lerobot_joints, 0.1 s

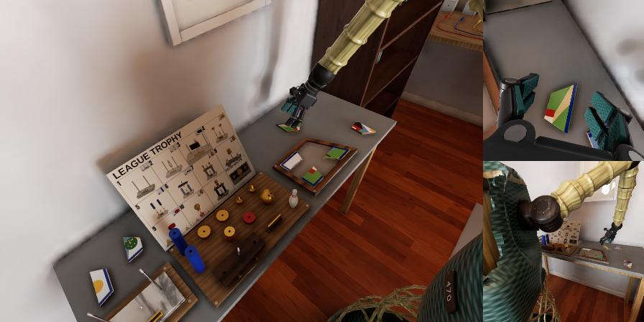R joints 142 48 -21 102 -141 18 -115, 665 -625 60, 45 24 -86, 47 -88 0, 91. Torso joints 666. Camera 421 223 755, 35 -58 -74, -90 -44 -8
{"j1.pos": 141.9, "j2.pos": 47.6, "j3.pos": -20.8, "j4.pos": 102.4, "j5.pos": -140.7, "j6.pos": 18.1, "j7.pos": -115.0, "grip.pos": 81, "t1.pos": 666.2}

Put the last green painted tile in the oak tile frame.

{"j1.pos": 141.6, "j2.pos": 48.3, "j3.pos": -20.3, "j4.pos": 102.2, "j5.pos": -140.4, "j6.pos": 17.9, "j7.pos": -116.1, "grip.pos": 81, "t1.pos": 666.7}
